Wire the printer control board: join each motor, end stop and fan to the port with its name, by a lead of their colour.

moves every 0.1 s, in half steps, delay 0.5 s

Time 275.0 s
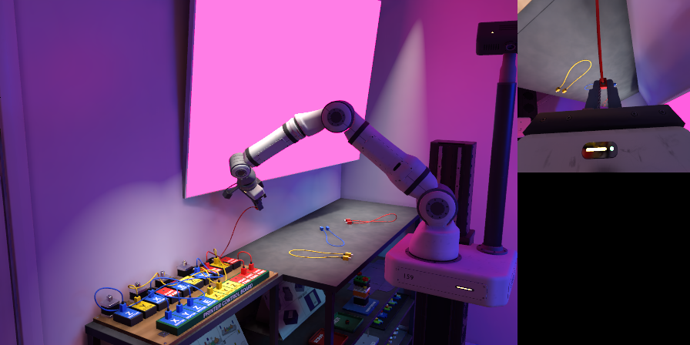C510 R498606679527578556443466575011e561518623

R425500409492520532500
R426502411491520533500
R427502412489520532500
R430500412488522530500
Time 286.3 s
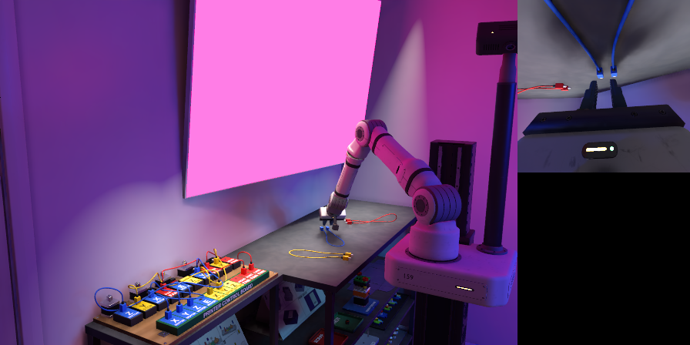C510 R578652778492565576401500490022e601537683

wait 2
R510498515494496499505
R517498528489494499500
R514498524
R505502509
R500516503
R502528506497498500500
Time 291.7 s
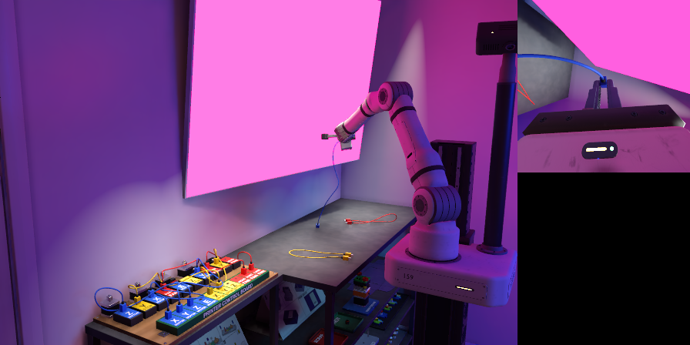C510 R599556794518526595489405528011e615503657

R511484507
hold
hold
hold
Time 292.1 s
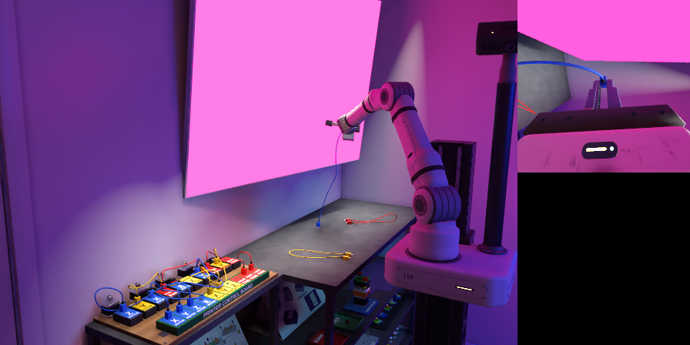C510 R607545799526520594512402517011e616503658

hold
hold
R500500500501500502500 B501500500
B505500500
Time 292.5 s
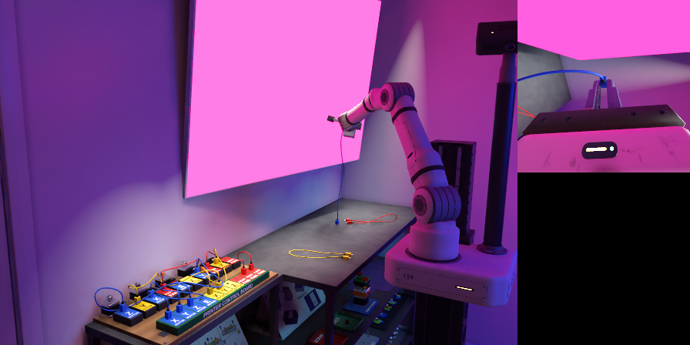C510 R609542800528518594517403514011e616504659

B511500499
B517500498
B523500498
B529500496
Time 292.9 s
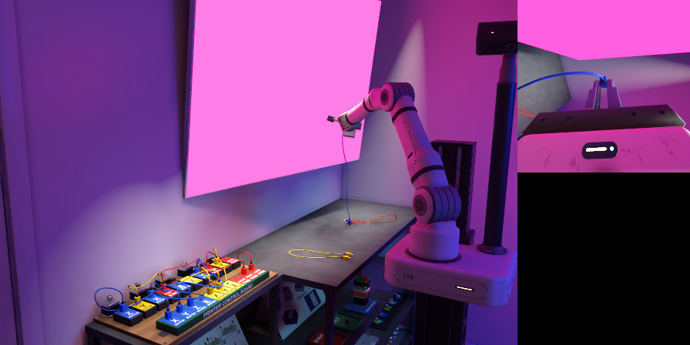C510 R609542800528518594517402514011e616504659

B535500495
B540500494
B544500493
B549499492
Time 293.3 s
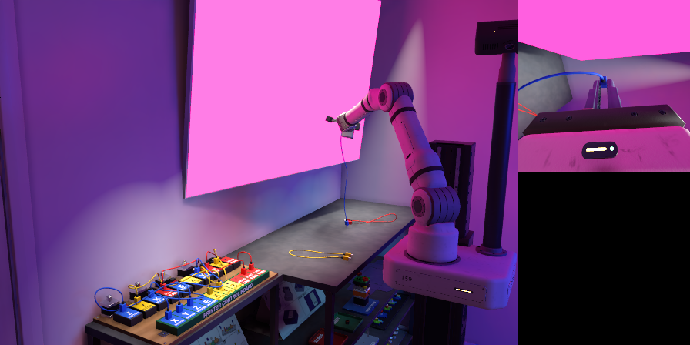C510 R606542796528518594518403513011e614504655

B554499492
B557500492
B560500492
B562500490
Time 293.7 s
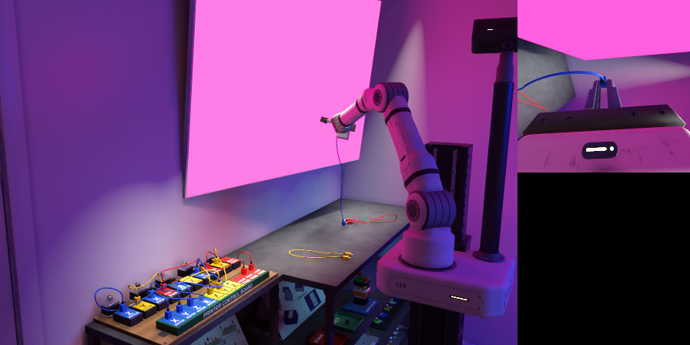C510 R598542783528518594518403513011e606504643

B564500490
B565499489
B566499488
B567499489
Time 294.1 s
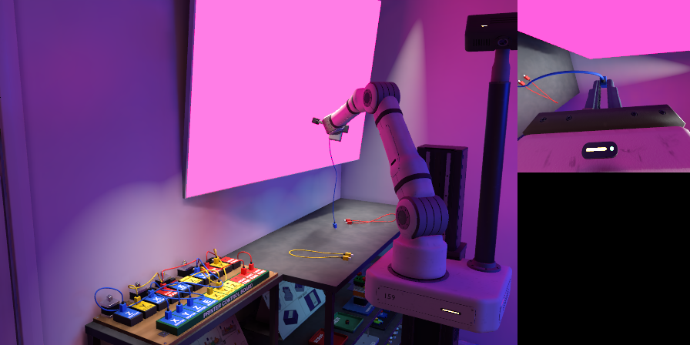C510 R587542763529518594518403513011e594504625

B566500489
R498498497 B565499488
B563499487
B561499488
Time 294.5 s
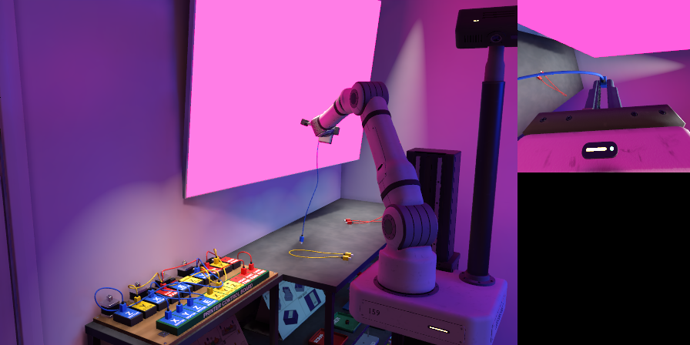C510 R574542741531518593518403513011e580504602

B558499489
B555499489
B551500490
B547500490
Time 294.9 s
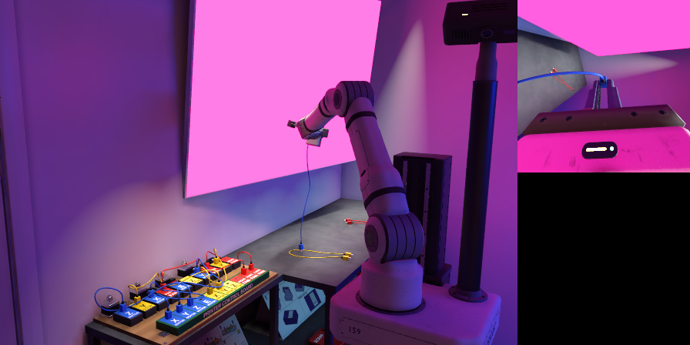C510 R560542718532518593518403513011e564504579

B542500489
B537500489
B532500490
B526500490
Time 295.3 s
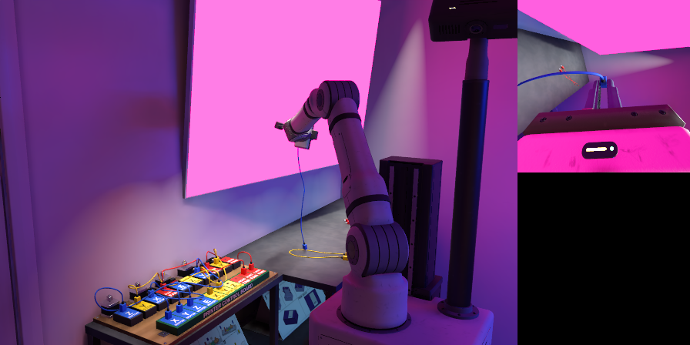C510 R548542698533518593519403512011e550504559

B520500491
B514500492
B508500492
hold
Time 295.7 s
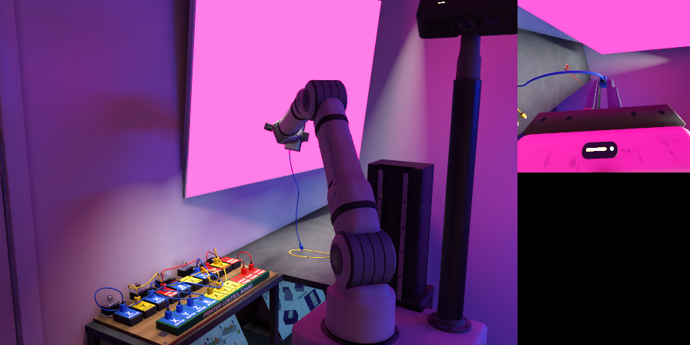C510 R539542684534518592519403512011e539504544

hold
hold
hold
B500500500
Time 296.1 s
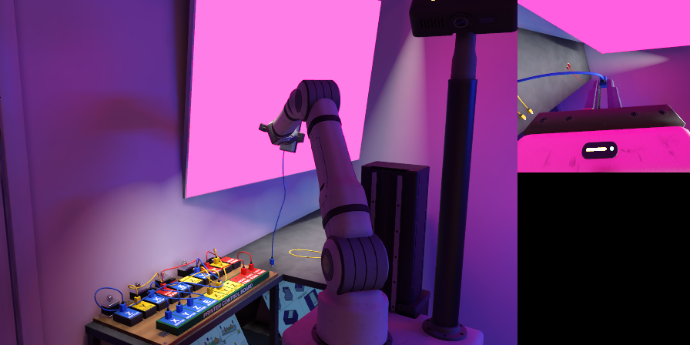C510 R536542678535518592519403512011e534504537

hold
hold
hold
hold
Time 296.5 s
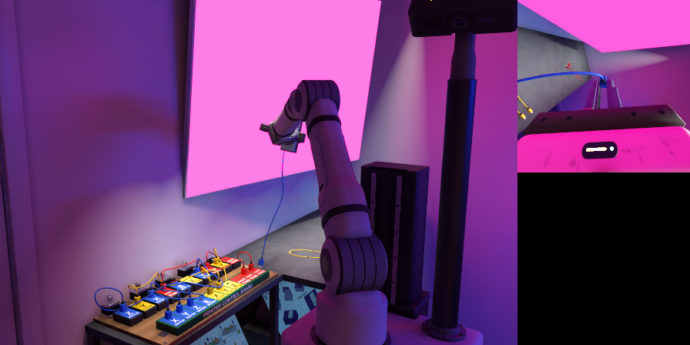C510 R537542678535518592519403512011e534504537

hold
hold
R498502497
R483516488501504507500
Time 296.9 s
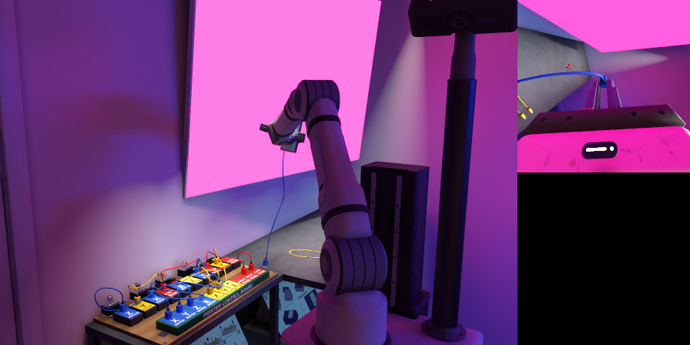C510 R537542678535518592519403512011e534504537

R466534476501508517500
R446552464500512523500
R433560454501516527500
R426562449501518530500
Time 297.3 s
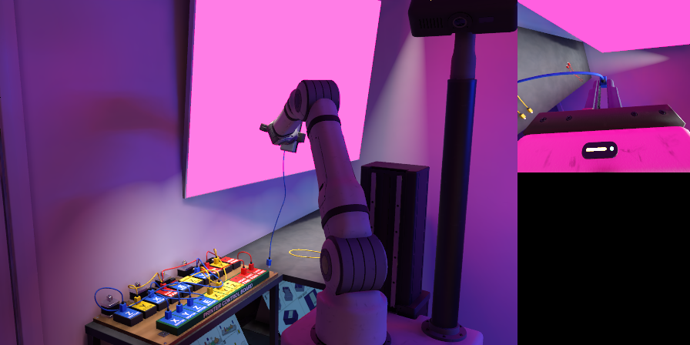C510 R537542678535518592519403512011e534504537

R422558447501518530500
R421552446501516530500
R421546446502516529500
R430538451502514524500
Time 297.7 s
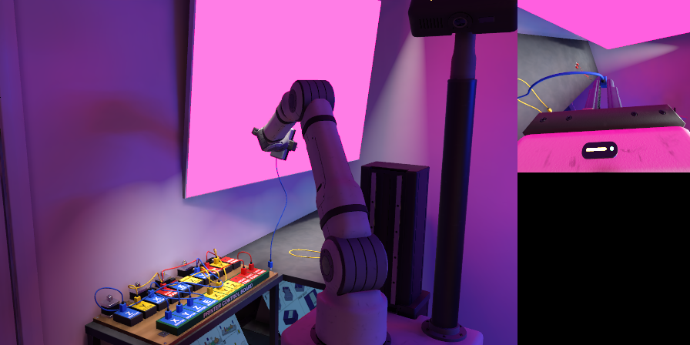C510 R528550672539522589532406509011e530504536

R439530459501512520500
R443524461501512520500
R439526459500512523500
R429534452500514526500
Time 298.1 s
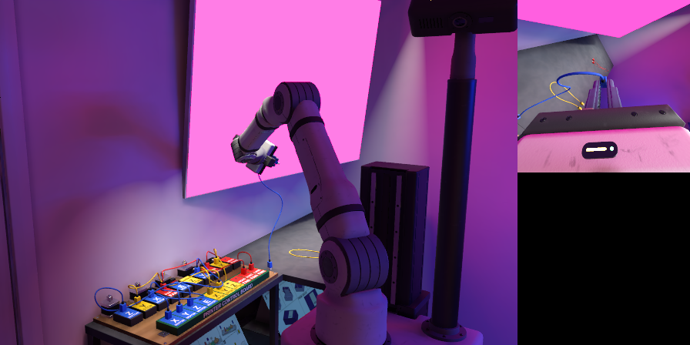C510 R511562661544530585553415502011e521505534

R421542446501516527500
R419550444500518528500
R421554443501518530500
R424558443501518530500
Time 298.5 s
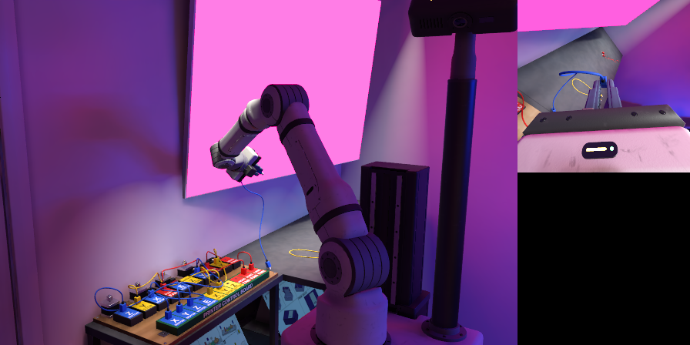C510 R498569652547536581566425496011e514506532

R428558445500516528500
R437554453500514526500
R449548462502512522500
R454548465501512520500
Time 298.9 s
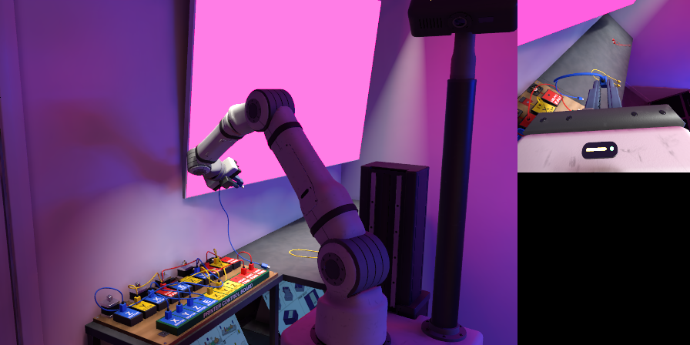C510 R481578640548546575579440486011e505509530

R452550462499512521500
R444558455502516524500
R436566449501518527500
R432572447501518527500
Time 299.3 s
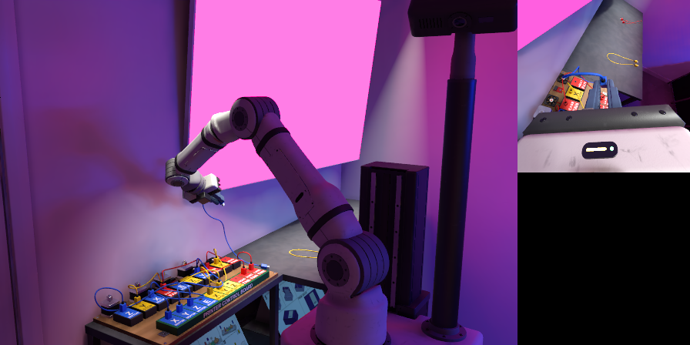C510 R466590629546554570587457475011e497513529

R432572447502518529500
R435574447502518529500
R439576452501518527500
R453586463501514520500
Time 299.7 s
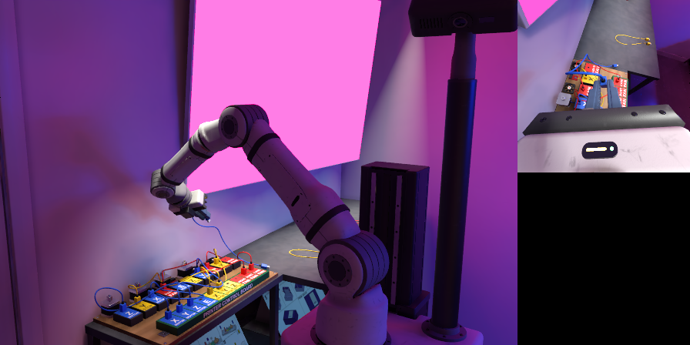C510 R455602620544561566590473465011e490518528

R468594477500508513500
R483580488499502508500
R495558497
R502530499
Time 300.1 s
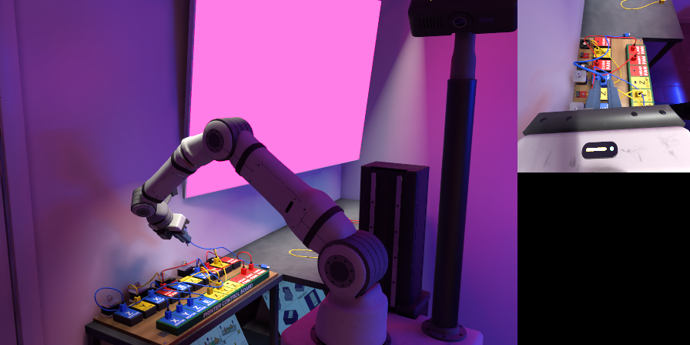C510 R440618609539569561588492452011e481526526

R502510499500500500500
R500498500
hold
hold
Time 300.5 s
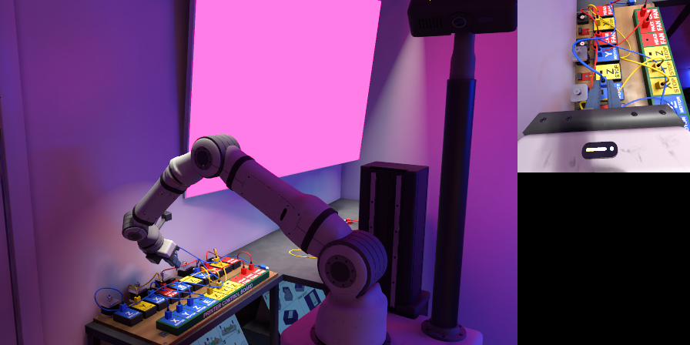C510 R434636604536572559585500448011e474536527

hold
hold
hold
R500500500
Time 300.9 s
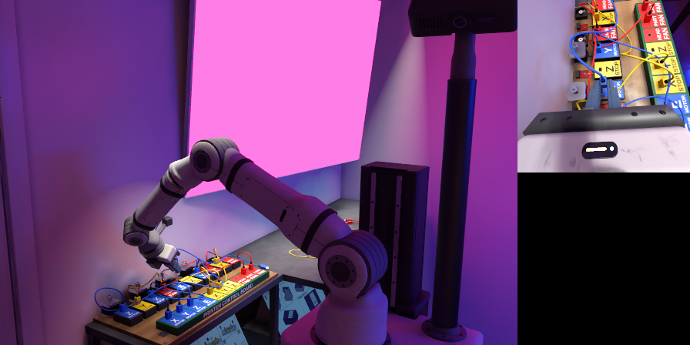C510 R434638604536572559585500448011e473538527

hold
hold
hold
hold
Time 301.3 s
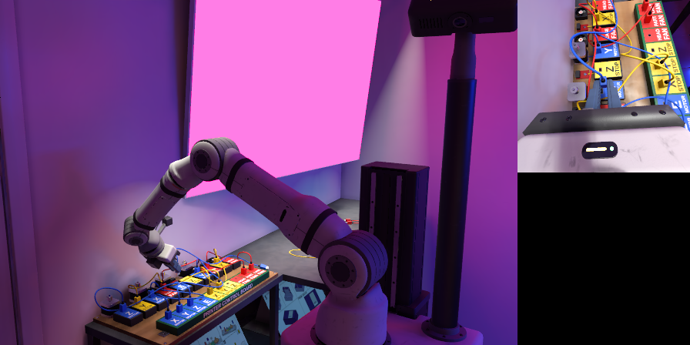C510 R434638604536572559585500448011e473538527

hold
hold
hold
hold
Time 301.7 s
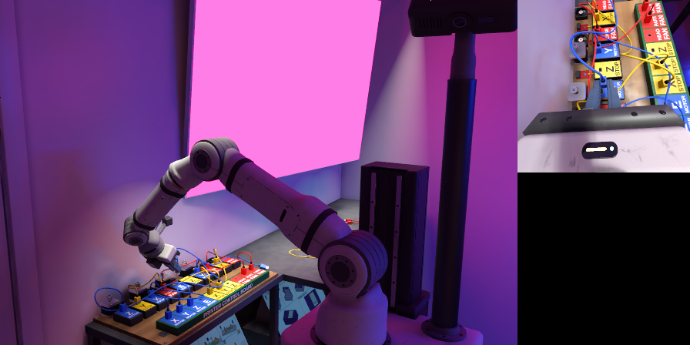C510 R434638604536572559585500448011e473538527

hold
hold
hold
hold
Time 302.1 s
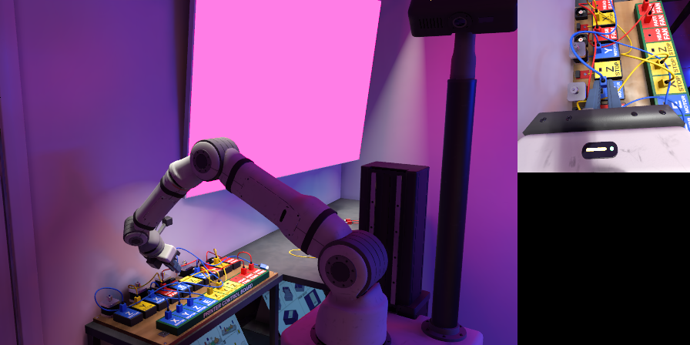C510 R434638604536572559585500448011e473538527

hold
R493508501
R487518500
R487524500
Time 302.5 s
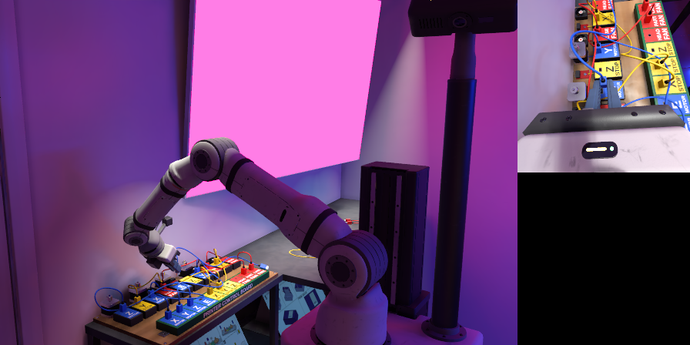C510 R434638604536572559585500448011e473538527

R493522501
R497512500
hold
hold
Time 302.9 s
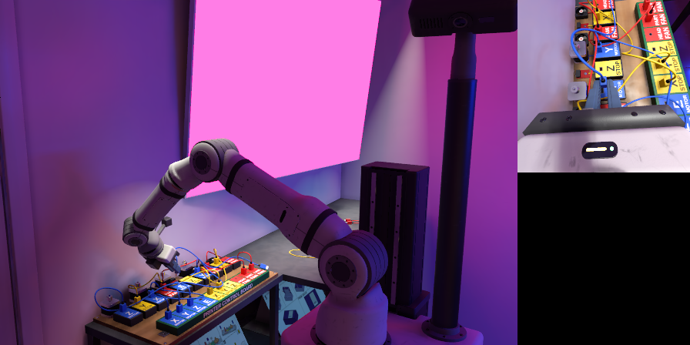C510 R434639604536572559585500448011e473538528

hold
hold
hold
hold
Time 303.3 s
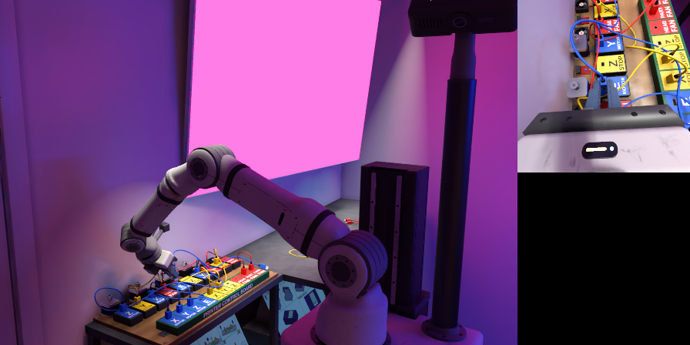C510 R432643605536572559585500448011e471542528

hold
hold
hold
hold
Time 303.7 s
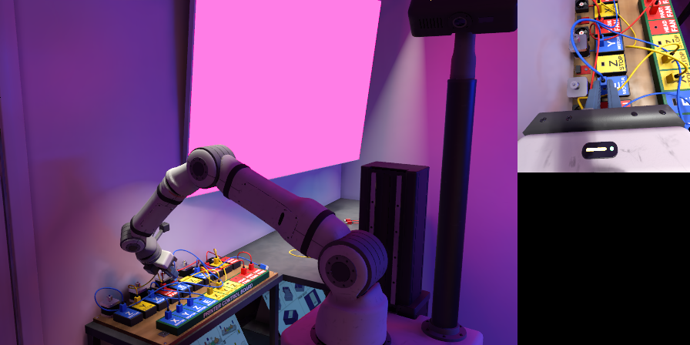C510 R432643604536572559585500448011e471542528

hold
hold
hold
R498508501
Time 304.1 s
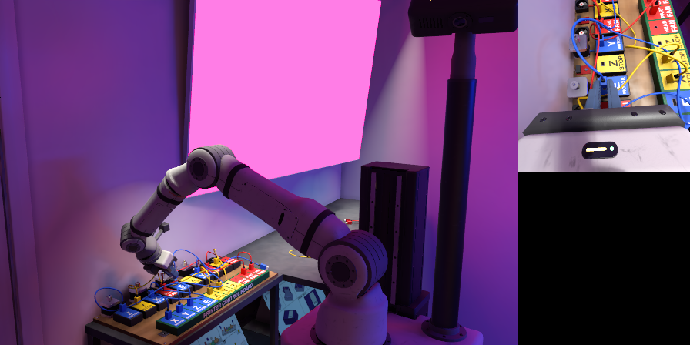C510 R432643604536572559585500448011e471542528

R500516503498500501500
R501516502
R500512500
R500510500
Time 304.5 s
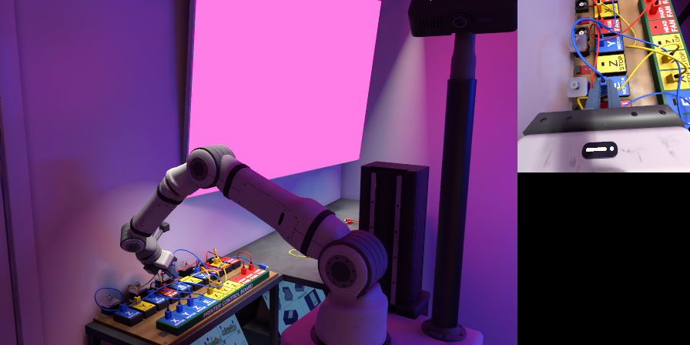C510 R432643604536572559585500448011e471542528

R500508500
R500506500
hold
hold
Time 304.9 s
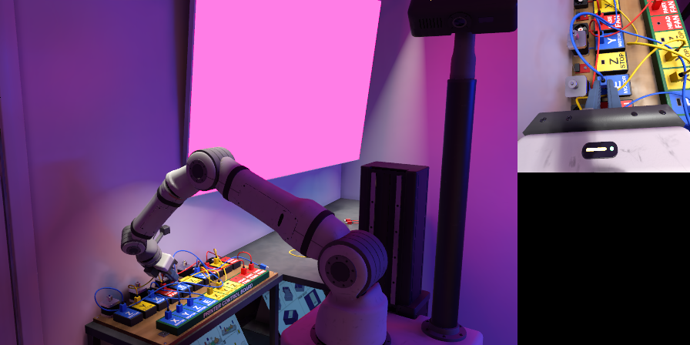C510 R432646605536573558585500448011e470544529

hold
R500508500
R500514500
R500522500
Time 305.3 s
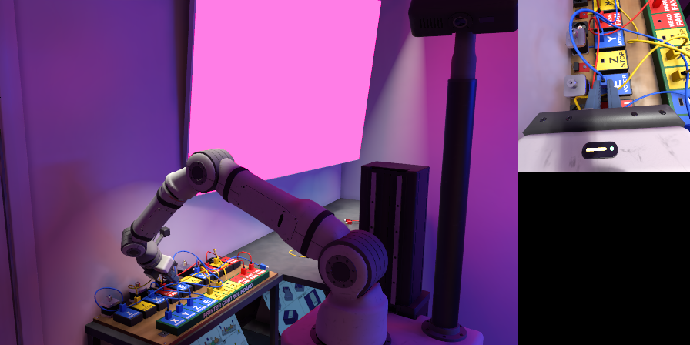C510 R432647605536573558585500448011e470545529

R500528500
R500530500
R500526500
hold
hold
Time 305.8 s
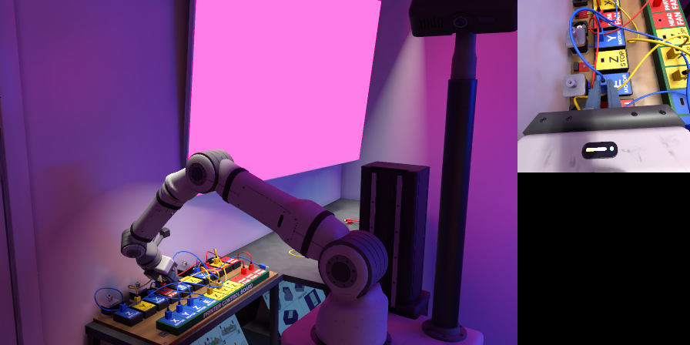C510 R432648605536573559585500448011e470545529

hold
R500512500
R499500498
R499498498
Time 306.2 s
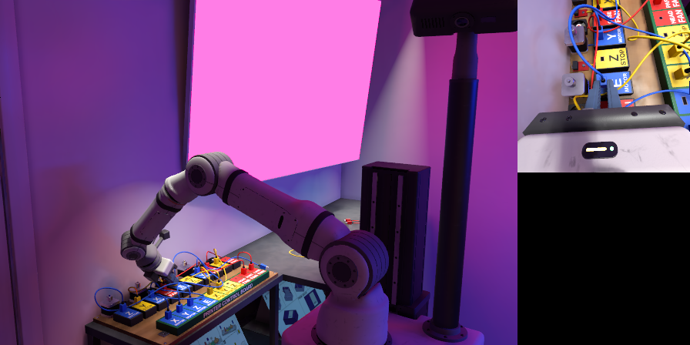C510 R432649605536572559585500447011e469547529

R499496498
hold
hold
R500500500
hold
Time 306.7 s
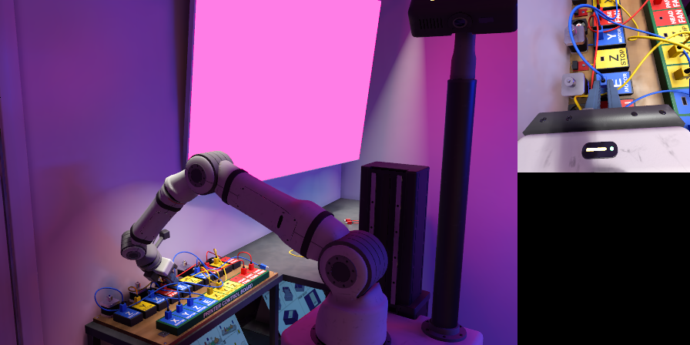C510 R432649605536573558585500448011e469546529

hold
hold
R500500500500500500514
hold
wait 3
